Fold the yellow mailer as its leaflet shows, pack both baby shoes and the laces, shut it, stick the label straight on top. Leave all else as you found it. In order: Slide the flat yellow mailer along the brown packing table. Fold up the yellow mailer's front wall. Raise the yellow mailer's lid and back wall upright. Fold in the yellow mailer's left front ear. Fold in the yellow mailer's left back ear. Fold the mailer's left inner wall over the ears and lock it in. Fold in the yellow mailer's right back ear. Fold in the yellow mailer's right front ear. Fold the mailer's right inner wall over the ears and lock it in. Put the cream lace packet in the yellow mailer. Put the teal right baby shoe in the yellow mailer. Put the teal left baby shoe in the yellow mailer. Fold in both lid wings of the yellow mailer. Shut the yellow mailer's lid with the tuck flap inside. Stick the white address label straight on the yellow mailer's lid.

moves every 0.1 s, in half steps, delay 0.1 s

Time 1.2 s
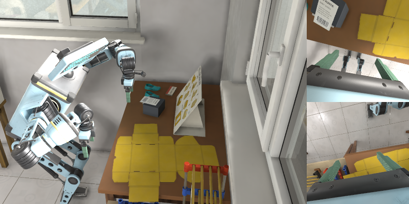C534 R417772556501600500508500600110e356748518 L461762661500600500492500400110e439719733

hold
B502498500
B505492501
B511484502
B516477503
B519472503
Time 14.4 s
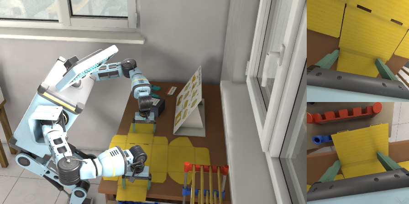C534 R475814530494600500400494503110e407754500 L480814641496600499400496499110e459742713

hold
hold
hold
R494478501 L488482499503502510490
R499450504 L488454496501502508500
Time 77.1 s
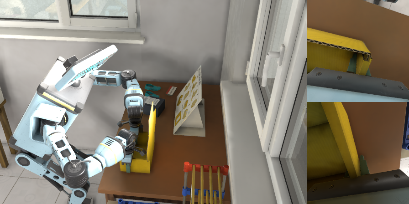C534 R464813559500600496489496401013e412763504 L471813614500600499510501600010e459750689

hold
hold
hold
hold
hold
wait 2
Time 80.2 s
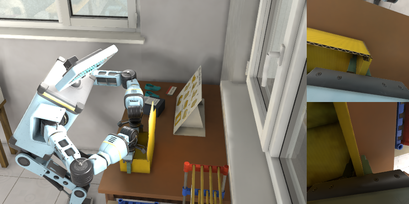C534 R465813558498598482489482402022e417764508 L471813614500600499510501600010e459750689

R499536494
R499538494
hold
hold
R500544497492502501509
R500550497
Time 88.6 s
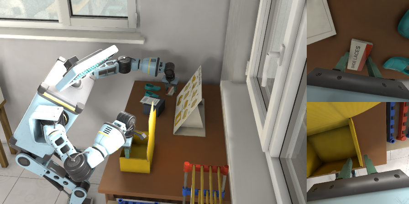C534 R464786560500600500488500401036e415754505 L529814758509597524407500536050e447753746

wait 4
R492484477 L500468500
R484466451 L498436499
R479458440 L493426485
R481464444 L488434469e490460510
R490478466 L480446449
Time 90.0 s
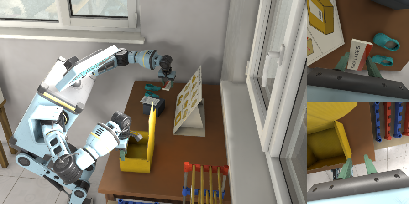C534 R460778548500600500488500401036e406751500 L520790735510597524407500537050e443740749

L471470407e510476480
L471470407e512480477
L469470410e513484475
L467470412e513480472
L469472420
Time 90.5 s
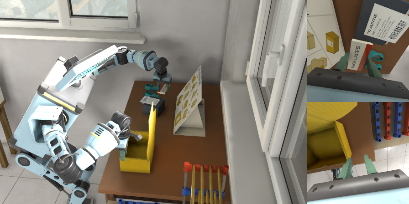C534 R460778548500600500488500401036e406751500 L511782710509597524407500536050e446734743

L474474434500500500500
L487486463
L495496489
hold
hold
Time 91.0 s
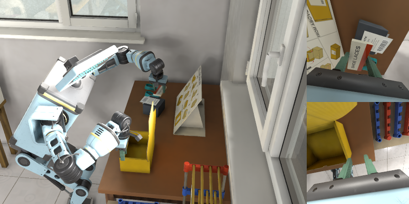C534 R460778548500600500488500401036e406751500 L506777699509597524407500536050e448732740

hold
B501497499
B502490498
B504483497
B506477495
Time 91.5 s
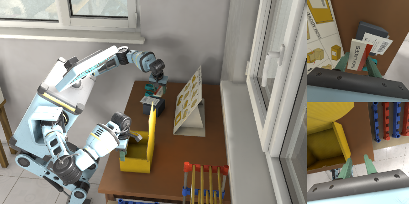C534 R460778544500600500488500401036e406751496 L507778695510597523407500537050e449733735

B507473494
B507470493
B507467493
B508466493
B508467493
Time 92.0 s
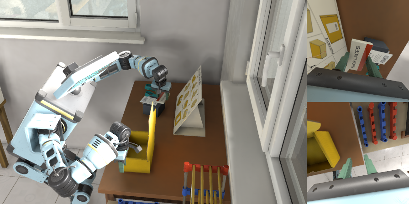C534 R460778524500600500485500401036e405751477 L512777673510597523408500539050e454732716

B507470493
B507473494
B506477495
B504483496
B502490498
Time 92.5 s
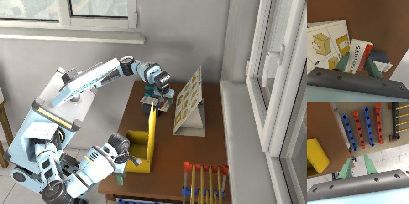C534 R461778507500600500483500401036e404751462 L515777655511597523409500541050e458732699

hold
hold
hold
hold
hold
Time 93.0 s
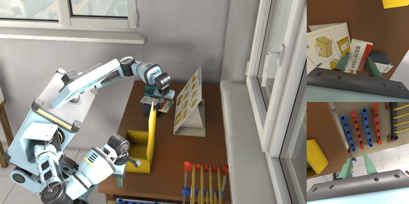C534 R460778506500600500483500401036e404751462 L515777655511597523409500541050e458732699

hold
hold
L469490502500512500500
L436478503500524500500
L416474500500532500500
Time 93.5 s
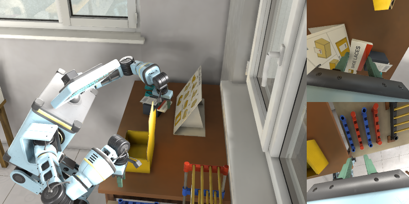C534 R461778506500600500483500401036e404751461 L509775655513597522413501549050e456732704

L410480491499536502500
L413494476500536503500e477490528
L419506458500536503500
L425516443500536500500
L432520433500538500500
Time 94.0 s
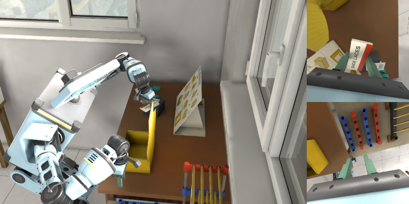C534 R460778506500600500483500401036e404751461 L485774647520596517435500576050e451730710

L449518424499536502500
L466516414500536503500e532492446
L481512404499536502500e534488433
L490506401500536500500e534492426
L495506398500538500500e532494422
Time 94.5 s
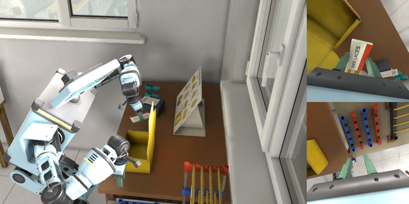C534 R460778506500600500483500401036e404751461 L476778623524597509465500594050e459729694

L497506399500536500500
L499506400500536500500
L497506399498536499500
L496508400497536500500
L496514410500532500500e509504430
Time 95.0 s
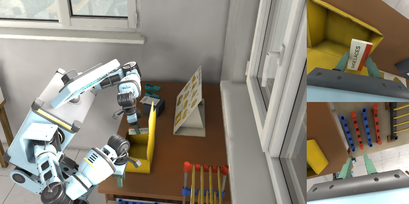C534 R460778506500600500483500401036e404751461 L475780595526597501499500600050e465730671

L498524442500522500500
L500530470498512499500
L501522491
hold
hold
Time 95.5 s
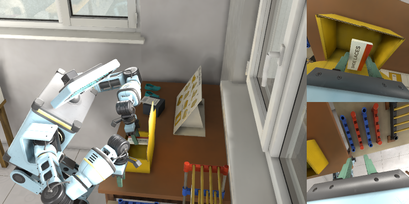C534 R460778506500600500483500401036e404751461 L475785586526597497510500600050e466732664

hold
L498526496500502500500
L496556492
L496576495500502500500
L498582499
L500574500e505534496
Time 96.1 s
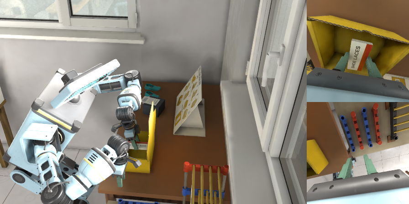C534 R460778506500600500483500401036e404751461 L474798585526597497511500599050e468741663

L500562500
L499550502
L499542502
L500524500
hold
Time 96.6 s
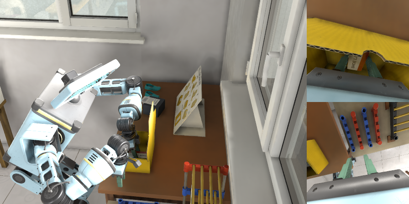C534 R460778506500600500483500401036e404751461 L474813586526597497511500599050e469747662

hold
hold
L500500500500500500512
hold
L500500500
hold
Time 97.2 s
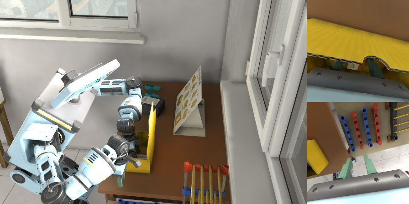C534 R460778506500600500483500401036e404751461 L474813585526597497511500599062e469747662

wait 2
L500464500
L500426500
L500402500
L499398502e490444503
L499408509500496500500e489444512
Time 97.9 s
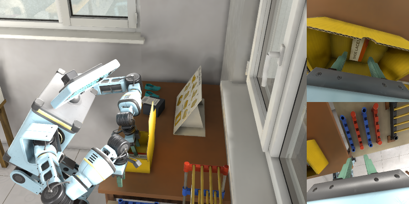C534 R460778506500600500483500401036e404751461 L474793586526597497511500599062e467737663

L498426520500490503500
L495452544500480503500
L494478562499472502500
L496494576499466502500
L503498584499462502500e488496568
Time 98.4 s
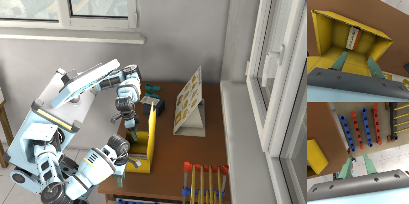C534 R460778506500600500483500401036e404751461 L473782596525597500494501600062e465731674

L506502584498462503500e484498573
L508502585498462503500e481502573
L509504586498462503500
L509504586498462503500
L508504585498462503500
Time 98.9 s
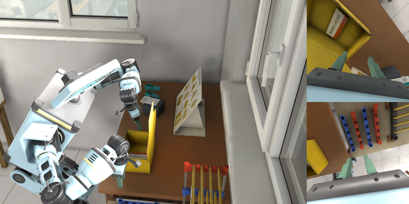C534 R460778506500600500483500401036e404751461 L475782620521598506459503591062e460732695

L508502585498464503500
L509502586499464502500e463506567
L510502584499462502500e460504565
L509502583498462503500
L509504583498462503500
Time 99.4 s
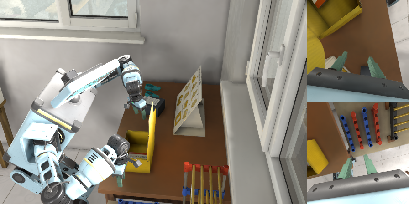C534 R460778506500600500483500401036e404751461 L478783643515598510429503571062e450735713

L509502583499462502500
L508502585499464502500
L509502583496464502500
L509502586496462502500e452510542
L510502584498462503500
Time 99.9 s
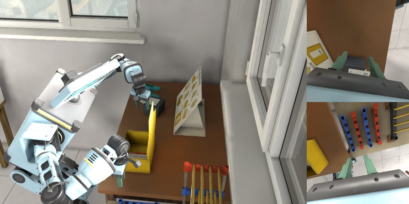C534 R460778506500600500483500401036e404751461 L481784666509599511409503541062e437739727

L509502583499462502500
L509502583499464502500
L509502583498464503500
L509504586498462503500
L509506586499462502500
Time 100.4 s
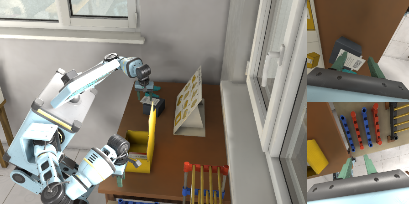C534 R460778506500600500483500401036e404751461 L483785689502599511400501507062e426744736

L509508583497462500500
L509510583498462499500
L510512581498464499500
L510516581497464498500e473504510
L510518581498462496500
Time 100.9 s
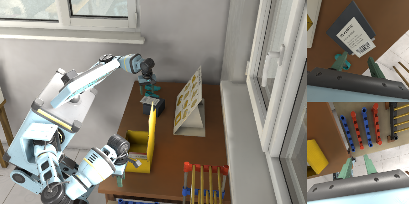C534 R460778506500600500483500401036e404751461 L486787713498600508404500471062e418747740

L510518581500462497500
L510520581498462499500
L510518581497462498500
L510518581498464496500
L510518581500464497500
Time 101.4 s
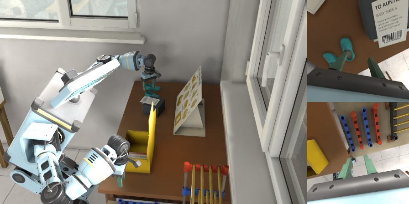C534 R460778506500600500483500401036e404751461 L489792735498600504421501439062e415749741

L510518581500462497500
L510520581498462496500
L510518581498464496500
L511518580498464499500e527494490
L512516575498464499500
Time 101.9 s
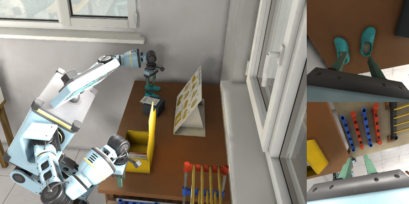C534 R460778506500600500483500401036e404751461 L492798758499600501447500415062e419749740

L511514567500468497500
L505510541500482497500
hold
hold
hold
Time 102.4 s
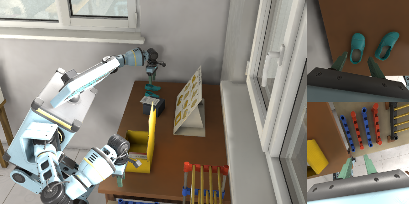C534 R460778506500600500483500401036e404750461 L494800770500600500464500407062e424749737

L503510500502486501510
L504520501502474501500
L506530499500476500500
L504538498500480500500
L503542500500488500500
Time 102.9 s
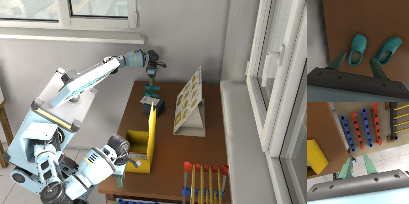C534 R460778506500600500483500401036e404750461 L495805770500600500479500402072e426751737

L502538501
L500524500
hold
hold
hold
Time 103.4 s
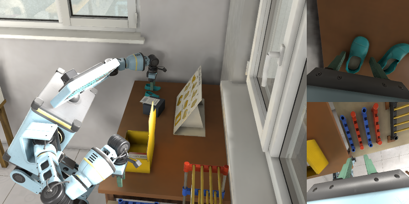C534 R460778506500600500483500401036e404750461 L495812770500600500482500402072e426753736

L500500500500500500461
hold
hold
hold
hold
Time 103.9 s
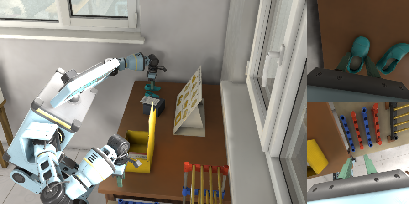C534 R460778506500600500483500401036e404750461 L495812770500600500482500402044e426753736

hold
hold
hold
L500476500
L499446494
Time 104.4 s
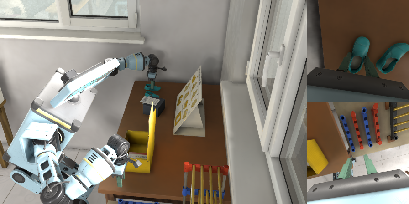C534 R460778506500600500483500401036e404751461 L495807770500600500482500402033e426752736

L498436476
L496454468
hold
L500498497
hold
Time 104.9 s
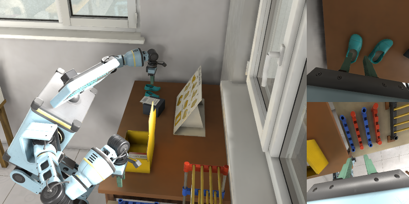C534 R460778506500600500483500401036e404750461 L494799765500600500482500402033e423749738

hold
L494504508500502500539
L490510517500504500500
L488518521500506500500
L491526516
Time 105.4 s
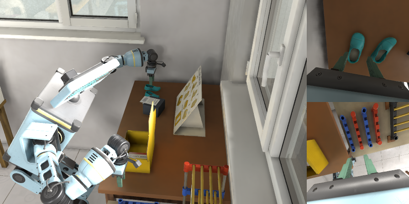C534 R460778506500600500483500401036e404750461 L493802768500600500480500402070e422750739

L496536509500502500500
L499542502
L500546500
L500542500
L500526500
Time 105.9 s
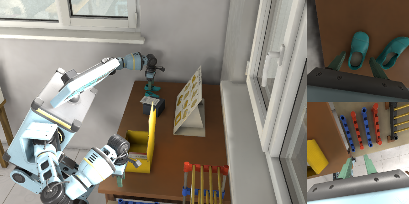C534 R460778506500600500483500401036e404750461 L492813769500600500479500402072e422753739

hold
hold
hold
L500500500500500500461
hold
hold
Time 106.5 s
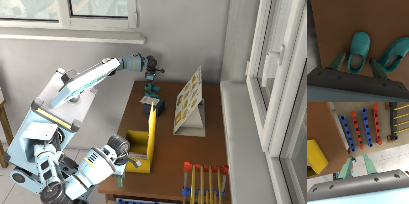C534 R460778506500600500483500401036e404750461 L492814769500600500479500402061e422753739

hold
hold
hold
hold
hold
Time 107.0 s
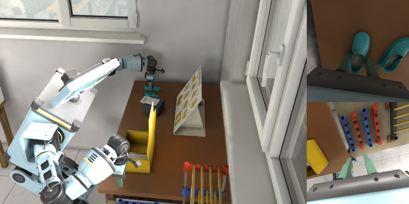C534 R460778506500600500483500401036e404750461 L492814769500600500479500402041e422753739

L500466500500500500492
L501434496
L501428481
L503438462
L503448438
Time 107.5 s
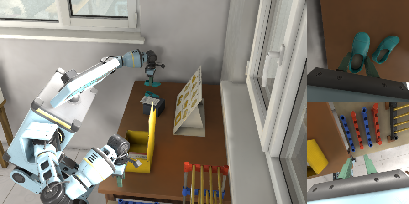C534 R460778506500600500483500401036e404750461 L492800765500600500479500402041e420750739

L504456414500498500500
L505462405
Re501500498 L505462402e497486500
L501464400499498502500
L497466399
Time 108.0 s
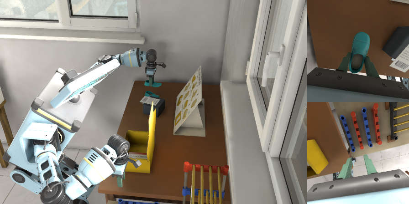C534 R460778506500600500483500401036e404751461 L493789739500600501480501402041e418748740

L488474397
L480482399498498499500
L471486400
L467488399
L467492399499498502500
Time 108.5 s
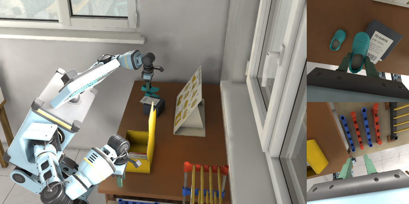C534 R460778506500600500483500401036e404750461 L487783712501600501482501402041e418747740

L468492398e516490492
L468492398e523486489
L467490399e532488484
L468490398499498502500e536488481
L472492398e542482476
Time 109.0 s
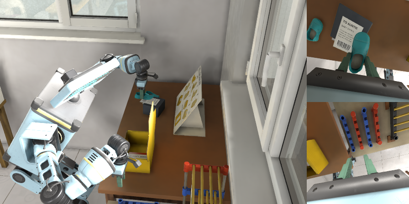C534 R460778506500600500483500401036e404750461 L477781684500600500483500401041e425744737

L478494398500498500500e554484467
L484494397e562486459
Re500502500 L492498395e566482449
L498500394498498499500e568482441
L500500394e568484433
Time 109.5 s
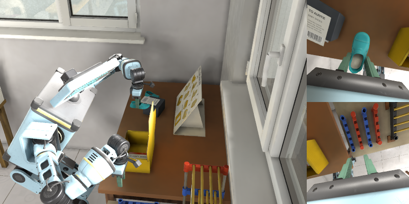C534 R460778506500600500483500401036e404751461 L473780655500600500485500401041e442739724

L500498394500498500500e565480428
L500500394e563480417
L500502394e556482417
L502500395498498499500
L502500395
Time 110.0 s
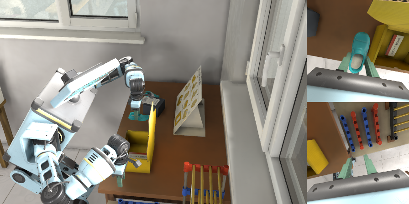C534 R460778506500600500483500401036e404750461 L473780626500600501486500401041e458734700

L500500394
L502500392498498499500
L500500394e523486400
L499500396
L499500396
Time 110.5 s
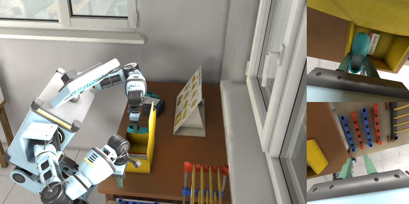C534 R460778506500600500483500401036e404751461 L473780597500600500488500401041e466732673

L502502395500498500500
L501504400
L500510408500498497500e493500408
L500520438e494504441
L501528471e499514474
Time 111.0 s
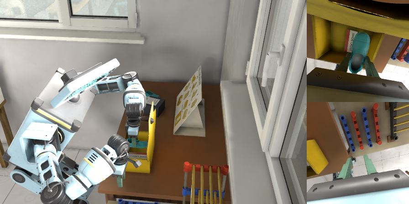C534 R460778506500600500483500401036e404750461 L472782572500600501489501401041e465732648

L502522494e502512494
hold
hold
hold
L498526499
L497554498
